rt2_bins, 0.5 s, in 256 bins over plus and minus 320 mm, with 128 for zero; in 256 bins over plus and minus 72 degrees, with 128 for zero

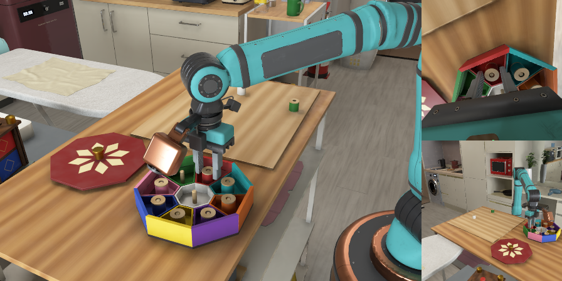R 592 412 44, 0 0 -100, -98 18 0, 36. Base. Camera 288 1107 579, 34 -79 -52, -93 -38 -2

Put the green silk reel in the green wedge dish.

0 128 128 133 128 128 128 172 128 128 128
